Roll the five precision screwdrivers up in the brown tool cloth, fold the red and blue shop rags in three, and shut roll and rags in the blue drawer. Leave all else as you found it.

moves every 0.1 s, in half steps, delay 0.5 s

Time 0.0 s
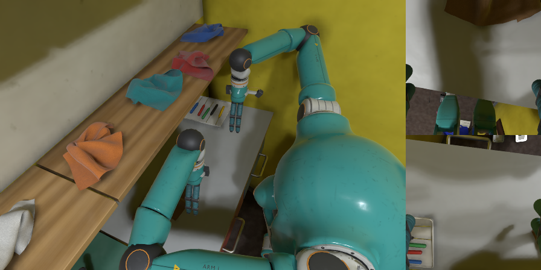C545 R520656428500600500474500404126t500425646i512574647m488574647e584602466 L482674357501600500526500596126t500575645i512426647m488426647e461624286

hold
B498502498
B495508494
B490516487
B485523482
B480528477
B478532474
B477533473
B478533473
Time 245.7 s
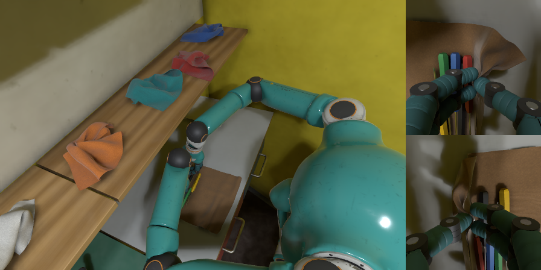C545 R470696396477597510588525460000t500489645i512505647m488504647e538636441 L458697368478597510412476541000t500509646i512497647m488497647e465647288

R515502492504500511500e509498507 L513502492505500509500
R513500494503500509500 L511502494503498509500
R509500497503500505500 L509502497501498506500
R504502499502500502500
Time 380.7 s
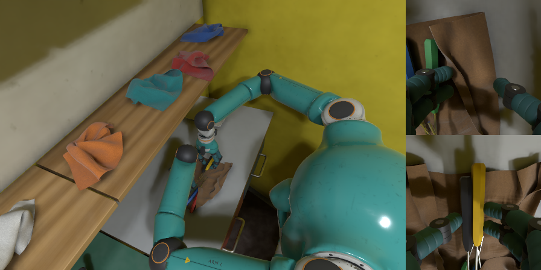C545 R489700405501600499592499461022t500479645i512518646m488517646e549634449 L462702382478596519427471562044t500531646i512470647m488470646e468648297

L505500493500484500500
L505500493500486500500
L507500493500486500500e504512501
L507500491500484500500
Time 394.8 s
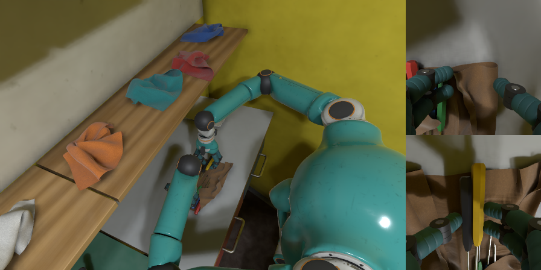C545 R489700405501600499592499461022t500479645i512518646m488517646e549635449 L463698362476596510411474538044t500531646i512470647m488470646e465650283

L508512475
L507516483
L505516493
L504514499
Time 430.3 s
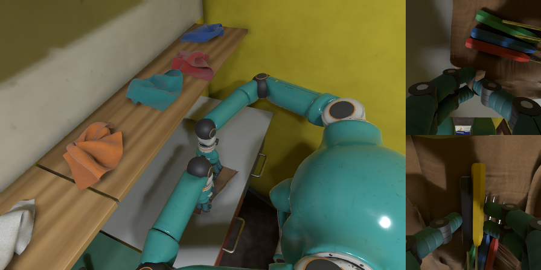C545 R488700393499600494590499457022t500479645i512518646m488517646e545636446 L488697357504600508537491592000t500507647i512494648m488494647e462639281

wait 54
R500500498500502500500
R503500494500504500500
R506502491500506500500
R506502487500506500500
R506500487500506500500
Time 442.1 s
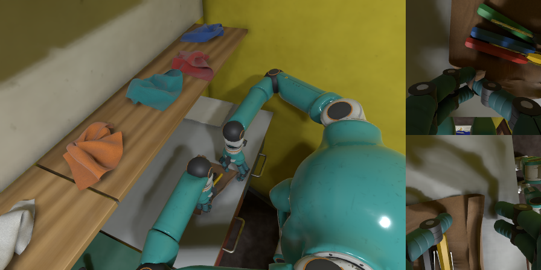C545 R514704395502600500581498441046t500468645i512531646m488531647e558637454 L488697356504600508537491592000t500507647i512494648m488494647e462639281

Ri500496500m500495500
Rt500505500i500496500m500495500
Rt500505500i500496500m500495500
Rt500504500i500496500m500495500
Rt500505500i500496500m500495500
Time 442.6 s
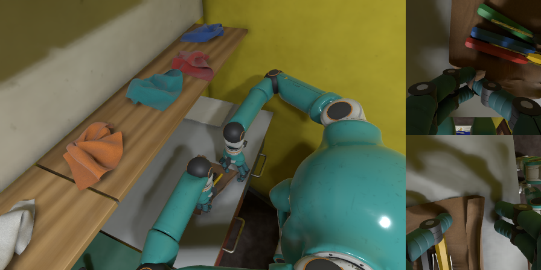C545 R514705395502600500581498441046t500468645i512531646m488531647e559638454 L488697356504600508537491592000t500507647i512494648m488494647e462639281

Rt500504500i500496500m500495500
Rt500504500i500496500m500495500
Rt500505500i500496500m500495500
Ri500496500m500495500
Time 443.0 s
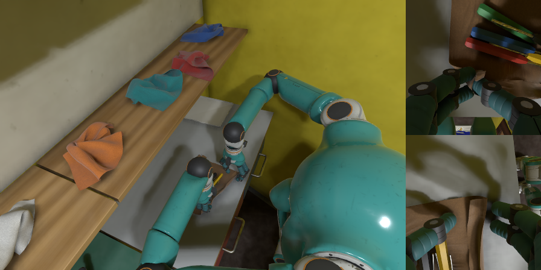C545 R514705395502600500581498441036t500473645i512527646m488526647e559638454 L488697356504600508537491592000t500507647i512494648m488494647e462639281

Rt500505500i500496500m500495500
Rt500505500i500496500m500495500
Rt500505500i500496500m500495500
Rt500505500i500496500m500495500
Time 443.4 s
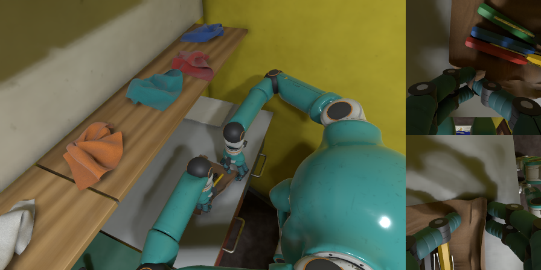C545 R514705395502600500581498441026t500478645i512522646m488520647e559638454 L488697356504600508537491592000t500507647i512494648m488494647e462639281

Rt500505500i500496500m500495500
Rt500505500i500496501m500495500
Rt500505500i500496501m500495500
Rt500505500i500495500m500494500
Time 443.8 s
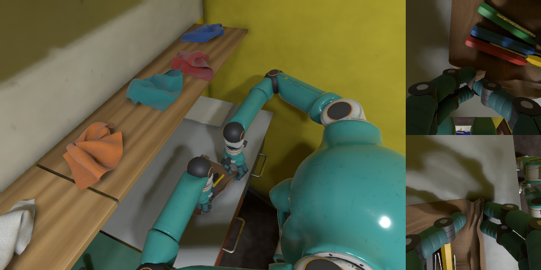C545 R514705395502600500581498441015t500484645i512518646m488514647e559638454 L488697356504600508537491592000t500507647i512494648m488494647e462639281

Rt500506500i500494500m500494500
Rt500502499i500493499m500493499
Ri500493499m500496498
Ri500492499
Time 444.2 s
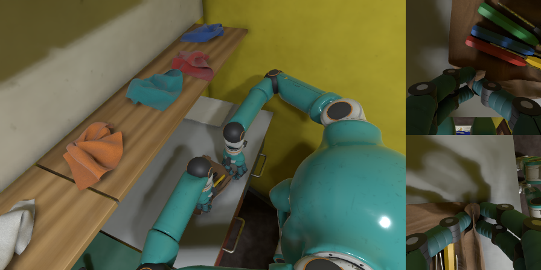C545 R514705395502600500581498441005t500489646i512513646m488508647e559638454 L488697356504600508537491592000t500507647i512494648m488494647e462639281

Ri500492499
Ri500497498
Rt500507497i500495497m500493497
Rt500510495i500493496m500491496
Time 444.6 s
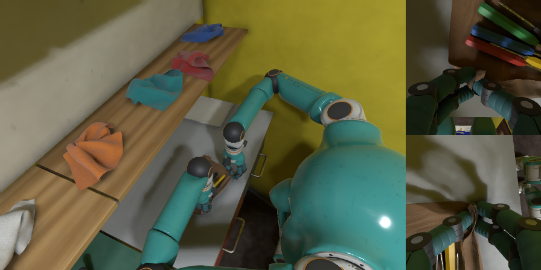C545 R514705395502600500581498441001t500490647i512510648m488507649e559638454 L488697356504600508537491592000t500507647i512494648m488494647e462639281

Rt500510496
hold
R498500502
hold
hold
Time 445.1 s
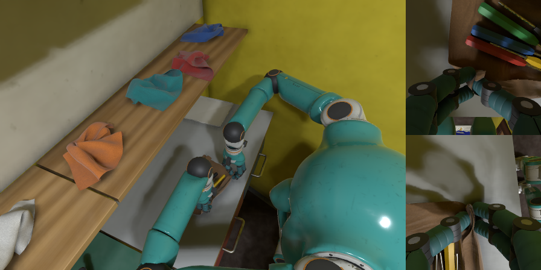C545 R514705395502600500581498441001t500489646i512507647m488506648e558638454 L488697356504600508537491592000t500507647i512494648m488494647e462639281

hold
R498502502
hold
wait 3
R498502502
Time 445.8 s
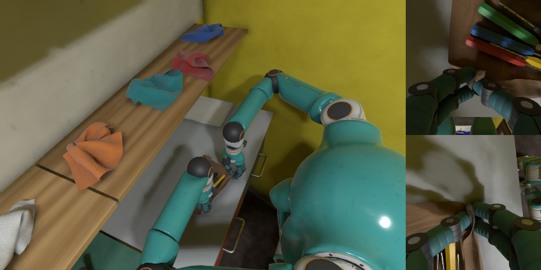C545 R514705395502600500581498441000t500489646i512507647m488506648e558638454 L488697356504600508537491592000t500507647i512494648m488494647e462639281

hold
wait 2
R498496502 L496498501
R495492503 L492498501
R491486505 L488496502
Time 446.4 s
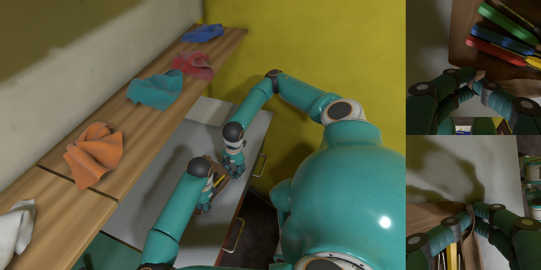C545 R513705395502600500581498441000t500489646i512507647m488506648e558638454 L488697356504600508537491592000t500507647i512494648m488494647e462639281

R489482504 L487496504
R489480506 L485496504
R489482506 L485496504
R484488510498498500500 L485496504
R482494509498496500500 L485498504
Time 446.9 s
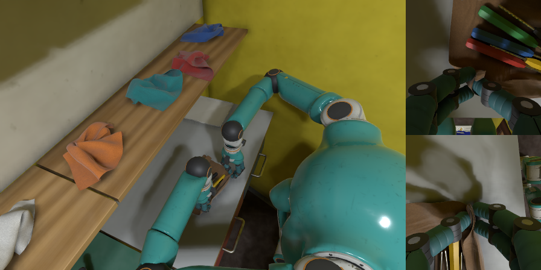C545 R513704396502600500581498441000t500489646i512507647m488506648e558637454 L487696357504600508537491592000t500507647i512494648m488494647e462639280

R480496511498496498500 L485500504
R480496511498496498500 L487502504
R480496511498496498500 L487504506
R480496509500494498500 L487504506
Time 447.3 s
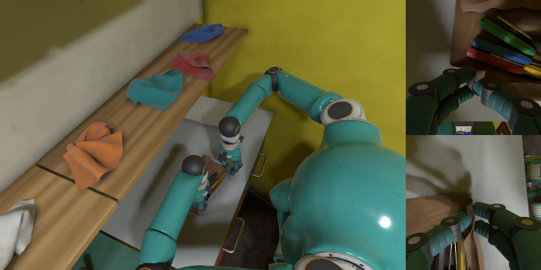C545 R510700397502600499581498441000t500489646i512507647m488506648e558635454 L484695357504600508537491592000t500507647i512494648m488494647e462638280

R480498511500494498500 L485504504
R480500509498496498500e490494496 L485504504
R480502509498496498500e489494494 L487504504
R478502511498496498500 L487504506
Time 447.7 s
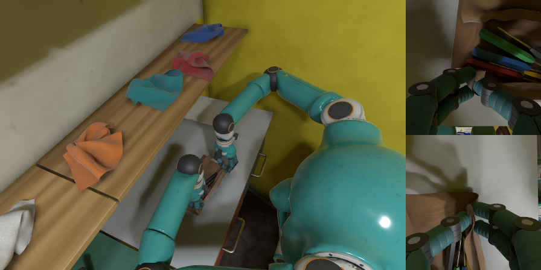C545 R506699399504600498583496444000t500489646i512507647m488506648e557634453 L481696358504600508537491592000t500507647i512494648m488494647e462638280

R480504511499496496500 L485504504
R480504511499496496500 L485506504
R485502508498498498500 L489504504
R489502506 L493502503
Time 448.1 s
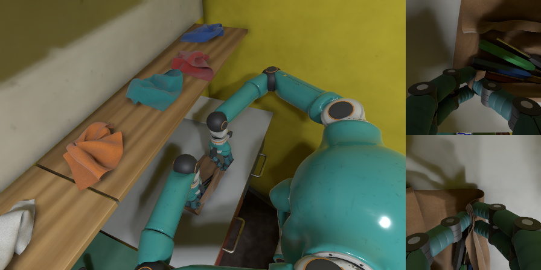C545 R502699402506600497584494447000t500489646i512507647m488506648e555634453 L477697359504600508537491592000t500507647i512494648m488494647e462638281

hold
R498500502500498500500 L498500500
R500500500
hold
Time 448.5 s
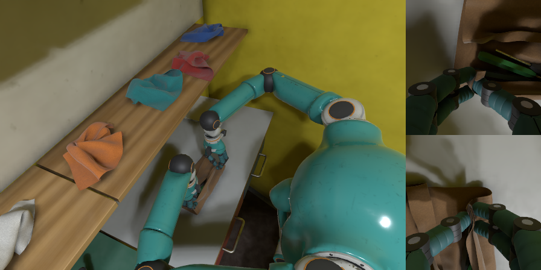C545 R497699404508600496586491449000t500489646i512507647m488506648e552634451 L475697360504600508537491592000t500507647i512494648m488494647e462638281

hold
R498502502498500498500 L498502502
R493502503 L493502503
R489502504499498496500 L489504504498500502500
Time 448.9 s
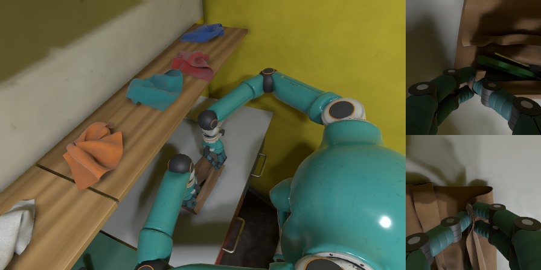C545 R496700404509600496586491450000t500489646i512507647m488506648e552634451 L474698361504600508537491592000t500507647i512494648m488494647e462638282

R487502506497498493500 L487506506495500503500
R487504506497498493500 L487506506495500503500
R487504506497496495500 L489506506496500501500
R487504506497496495500 L487506506496500501500
R485504508497498495500 L487506506496502501500
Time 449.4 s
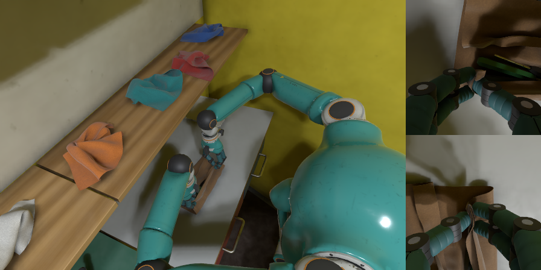C545 R496700405510599495586489450000t500489646i512507647m488506648e551634450 L473698361504600508537491592000t500507647i512494648m488494647e462638282

R485506508497498495500 L487508506498502502500
R485508506499498496500 L489508506498502502500
R489506504499498496500 L491508505
R491504505 L493504503500502502500
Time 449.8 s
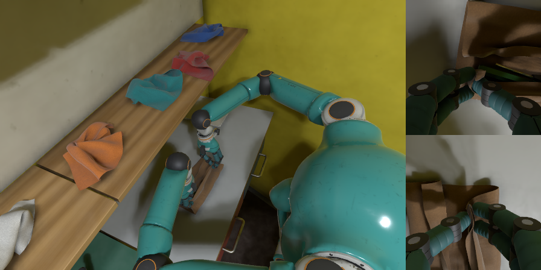C545 R493701406514599493586484452000t500489646i512507647m488506648e548635449 L471699362502600505537494593000t500507647i512494648m488494647e463638285

hold
hold
hold
R496500501502500502500t500507497i500496498m500494497 Lt500493497i500507497m500503498
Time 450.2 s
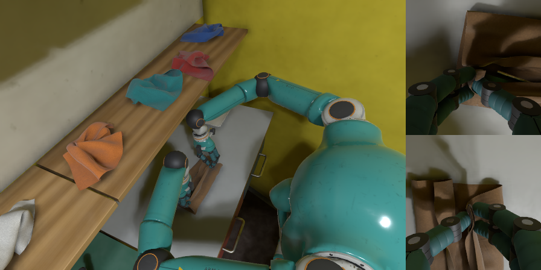C545 R490702407518598492587480454000t500489646i512507647m488506648e546636447 L468701363502600503538497592000t500507647i512494648m488494647e463638287

R493498503503500505500t500496498i500507499m500506499 Lt500506499i500494499m500492500
R493498503503500507500t500484499i500519499m500518499 Lt500519499i500484499m500481500
R493498503503500509500t500480500i500522500m500519500 Lt500520499i500477499m500477500
R491498503503500509500m500518500 L500500500498500500500t500518499i500481499
R491498505503500507500
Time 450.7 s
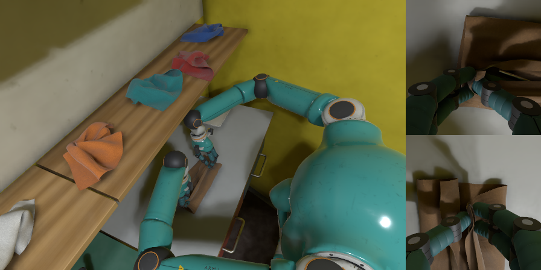C545 R489702407519598491587479455000t500489646i512507647m488506648e545637446 L467701364501600503539497592000t500507647i512494648m488494647e463638288

R491498505503500507500 Lt500505500
R493498505505500509500 L500498500
R493498503505500509500
R493498503503500507500
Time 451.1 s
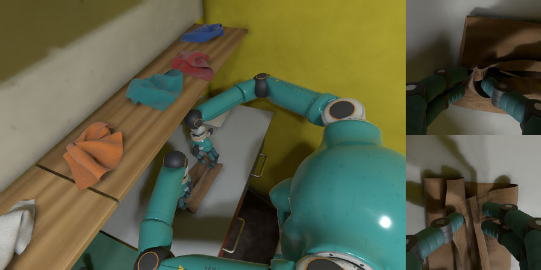C545 R488702408515599493588484454027t500476646i512521647m488519647e545636446 L467701364501600503539497592024t500521646i512481647m488479647e463638288

R493500503503500507500
R491498503503500509500 L498500502
R491498503503500509500
R493498503503500507500
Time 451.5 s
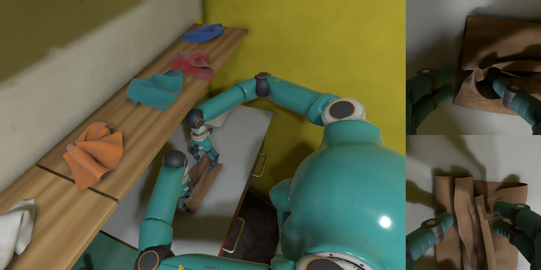C545 R486702409509600496588490454044t500469646i512530647m488530647e546636447 L467701364501600502539498592043t500531645i512471646m488471647e463638288

R495500503503500505500
hold
R500500500
hold
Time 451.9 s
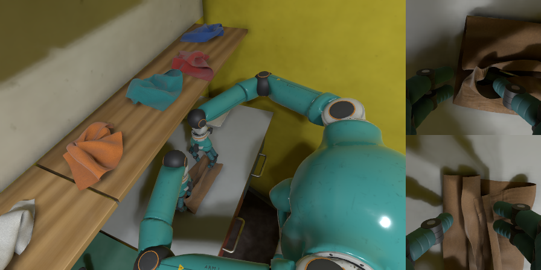C545 R484701410503600498589496454044t500469646i512530647m488530647e547635448 L467701364501600502539498592044t500531645i512470646m488470647e463638288

L500498500
R500492500500508502500 L500498500500500502500
R500486502501516506500 L500496500
R502478502504526511500 L500494500500500502500
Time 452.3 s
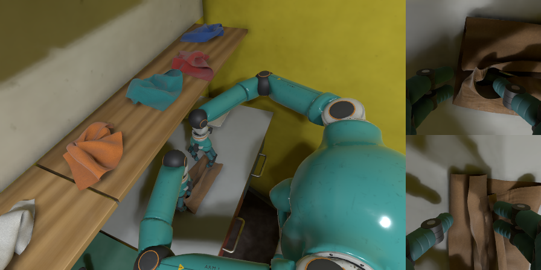C545 R483701410500600500589500454044t500469646i512530647m488530647e547635448 L467701364501600502539498592044t500531645i512470646m488470647e463638288

R502474502504532511500 L498490502501500504500
R502476502503536509500 L498490502501500504500
R501484504499536506500e507488505 L498492502501500504500
R502494502497536504500 L498492502
R502498502497538504500 L498490502499500504500
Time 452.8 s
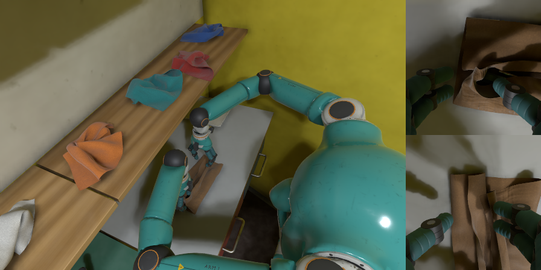C545 R483699411497600501585503447044t500469646i512530647m488530647e548634449 L467700364500600502539498592044t500531645i512470646m488470647e463638288

R501500504498538502500 L498490502501500504500
R501498504496536501500 L498490502501500504500
R502498502496536501500 L496490501501500504500
R504498503496538501500 L498492502499500504500
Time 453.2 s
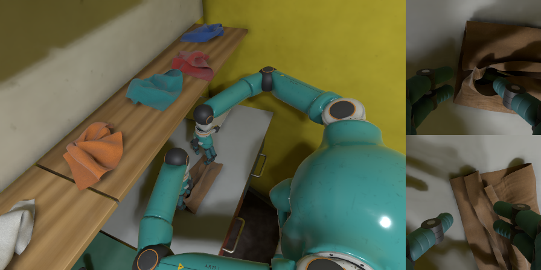C545 R483695411491600504568509427044t500469646i512530647m488530647e550632450 L466698364497600503539499592044t500531645i512470646m488470647e463636288

R503498505496538501500 L495496503
R501500504497536504500 L493498505502500502500
R502500502498536502500 L493498505502502502500
R502498502496538501500 L493496505
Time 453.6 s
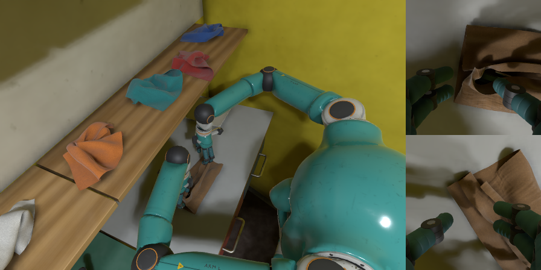C545 R483695412490599504545508411044t500469646i512530647m488530647e551632451 L466696365494600503539499592044t500531645i512470646m488470647e463635288

R501498504496538501500 L493498505500502502500
R503500505496538501500 L491498505
R502500502498536502500 L491498505502502502500
R502498502498536502500 L493496505
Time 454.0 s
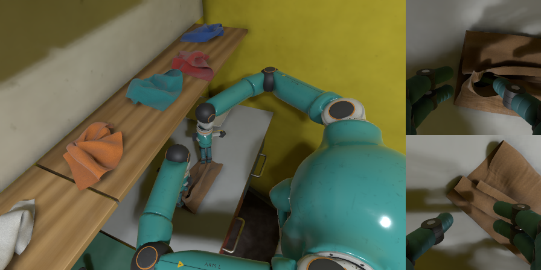C545 R484694413490599505519507402044t500469646i512530647m488530647e552633451 L464695365492600504539500592044t500531645i512470646m488470647e463634289

R502498502495536503500e504496503 L493496505
R503498505495536503500 L493498505500500502500
R502500502498528502500 L495498505500502502500
R502500502498520500500 L495498503
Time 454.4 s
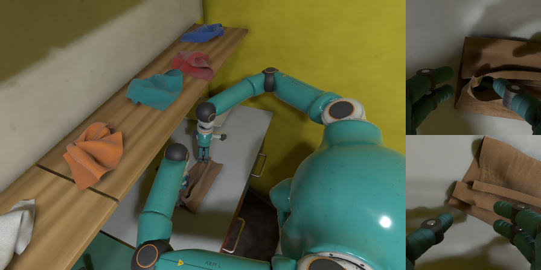C545 R484694413490599504490504401044t500469646i512530647m488530647e553634451 L463695366491600504540500592044t500531645i512470646m488470647e463634290

R500500500498510500500
hold
R500500500500500500500
hold
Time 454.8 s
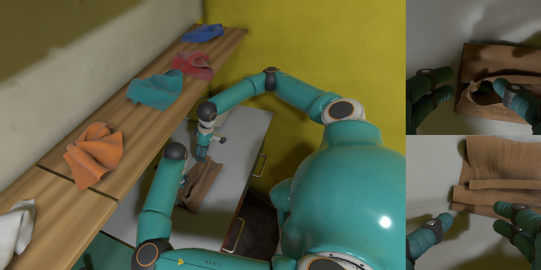C545 R485694414489599505465501406044t500469646i512530647m488530647e554634452 L461694367490599504541500591044t500531645i512470646m488470647e463633290

L500502500
R502504500 L500506500
R504510503498502498500 L500510500500500498500
R505514507497504495500 L498514502499500496500
R505518507497506493500 L498518502497500493500
R505518507497506493500 L498520502497500493500
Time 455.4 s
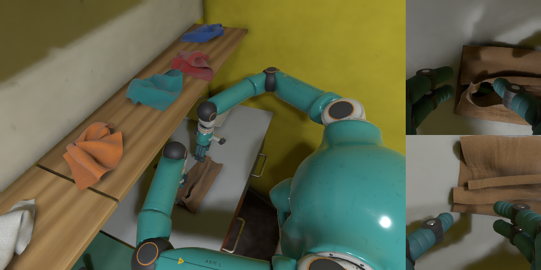C545 R485694414489599505458500409044t500469646i512530647m488530647e554634452 L461694368489599504542500591044t500531645i512470646m488470647e463633291

R507518507497504493500 L498520500497500493500
R505520507497502495500 L498520500497500495500
R501522504497502495500 L500520500495500495500
R500522502495500495500 L500520500495500495500
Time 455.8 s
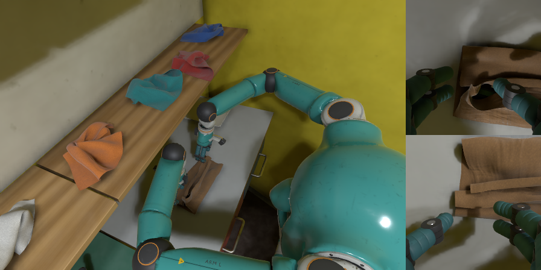C545 R486696415492600504457500410044t500469646i512530647m488530647e554635452 L461696368492600504542500591044t500531645i512470646m488470647e463634291

R500520500495500495500 L498518500497500495500
R500516500 L498516500496500497500
R500510502498500498500 L500510502
R500506502
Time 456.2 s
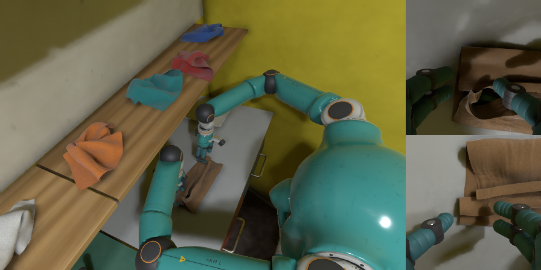C545 R487700416496600502454500411044t500469646i512530647m488530647e555637452 L460701368496600501542501591044t500531645i512470646m488470647e464636292

L500502500
hold
hold
Rt500505500i500495500m500496500 Lt500496500i500504500m500504500
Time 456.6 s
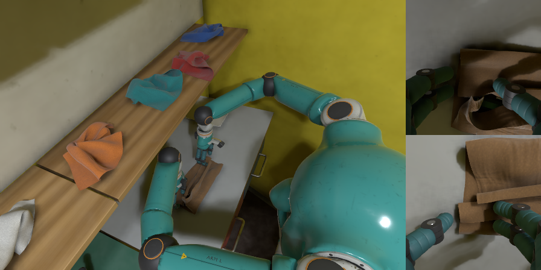C545 R487704417499600499454498411044t500469646i512530647m488530647e554639451 L460704368499600498542502591044t500531645i512470646m488470647e465638294

Rm500495500 Lt500495500i500505500m500505500
R500500498t500506500i500494500m500495500 Lt500495500m500505500
Rt500506500i500494500m500495500 Lt500495500i500504500m500505500
Rt500506500i500494500m500495500 Lt500495500i500504500m500505500
Rt500506500i500494500m500495500 Lt500495500i500504500m500505500
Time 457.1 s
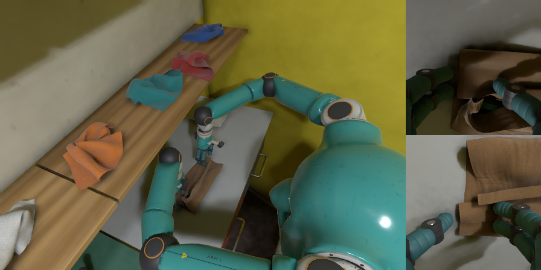C545 R487704417499600498454498411044t500469646i512530647m488530647e554639451 L460705368499600498542502591044t500531645i512470646m488470647e465639295

Rt500506500i500494500m500495500 Lt500495500i500504500m500505500
Rt500506500i500494500m500495500 Lt500495500i500504500m500505500
Rt500506500i500494500m500495500 Lt500495500i500504500m500505500
Rt500506500i500494500m500495500 Lt500495500i500504500m500505500
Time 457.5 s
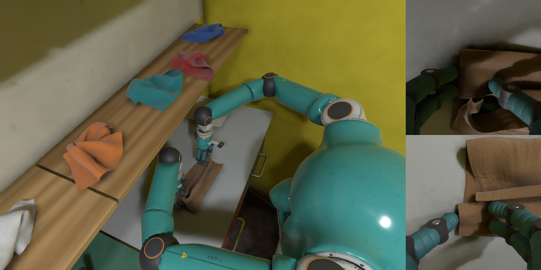C545 R487704416499600498454498411032t500475646i512524647m488524647e554639451 L460705368499600498542502591033t500525645i512475646m488476647e465639295

Rt500506500i500494500m500495500 Lt500495500i500504500m500505500
Rt500506500i500494500m500495500 Lt500495500i500504500m500505500
Rt500506500i500494500m500495500 Lt500495500i500504500m500505500
Rt500506500i500494500m500495500 Lt500495500i500504500m500505500
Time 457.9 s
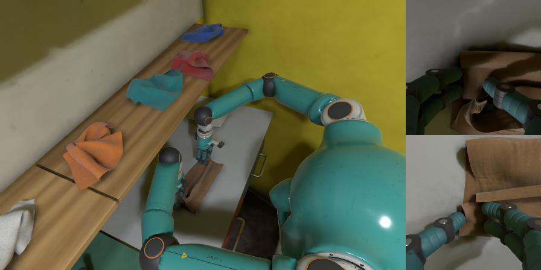C545 R487704416499600498454498411018t500483646i512517647m488518647e554639451 L460705368499600498542502591021t500519645i512480646m488482647e465639295

Rt500506500i500494500m500495500 Lt500495500i500504500m500506500
Rt500505500i500494500m500494500 Lt500495500i500504500m500506500
Ri500494499m500494500 Lt500495500i500505500m500506500
Rm500494499 Lt500495500i500505500m500506499
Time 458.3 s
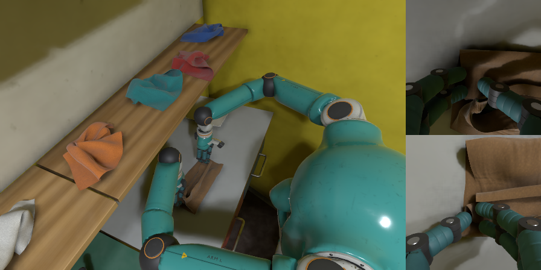C545 R487704416499600498454498411004t500490646i512510647m488513647e554639451 L460705368499600498542502591010t500513645i512485646m488487647e465639295

Rt500505498m500498499 Lt500496500i500505500
Rt500509496i500491496m500496498 Li500505500m500504499
Rt500511495i500490495m500495497 Li500505500
Li500506499
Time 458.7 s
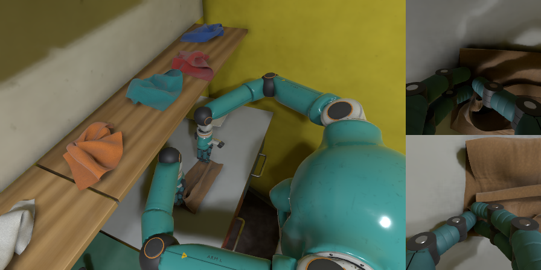C545 R487704416499600498454498411000t500495647i512506648m488507647e554639451 L460705368499600498542502591000t500507645i512489646m488494647e465639295

Lt500495497i500503498m500504498
Lt500491496i500505497m500507497
Ri500492497 Lt500490496i500505497
L502500502m500507497
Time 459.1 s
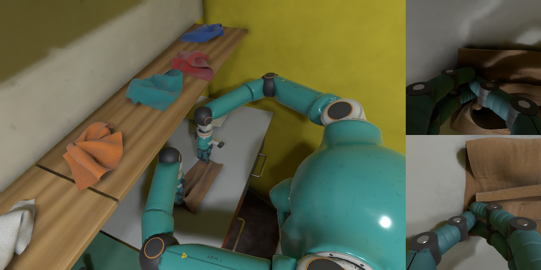C545 R487704416499600498454498411000t500496647i512504648m488504647e554639451 L460705368499600498542502591000t500504646i512494647m488496647e465639295

R498500500
hold
R498500498
hold
hold
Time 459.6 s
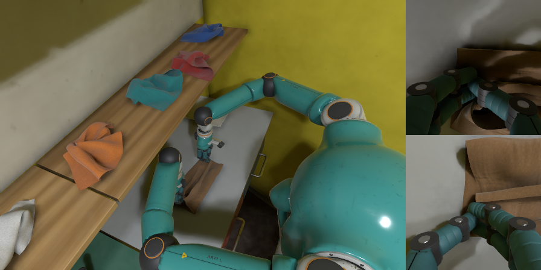C545 R487704416499600498454498411000t500497646i512503648m488504646e554639451 L460705368499600498542502591000t500502646i512495647m488497647e465639295

L500500502
R500500498
hold
hold
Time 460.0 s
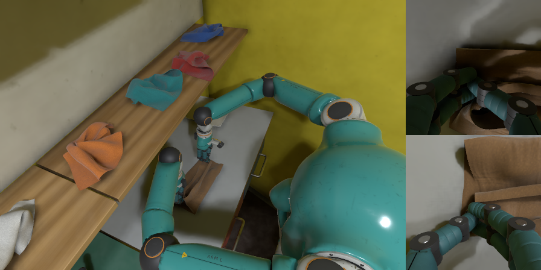C545 R487704416499600498454498411000t500497646i512503648m488504646e554639451 L460705368499600498542502591000t500502646i512495647m488497647e465639295

R498500500 L502500500
R498500498
hold
R500500500
L500500502
hold
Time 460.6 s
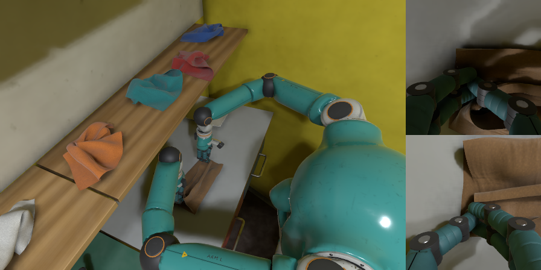C545 R487704416499600498454498411000t500497646i512503648m488504646e553639451 L460705368499600498542502591000t500502646i512495647m488497647e465639295

hold
hold
R500486500502492502500t500508496 L500488500502492500500
R498474498505482505500t500503497i500497498m500499499 L502474502506482503500t500497498i500502499m500503498
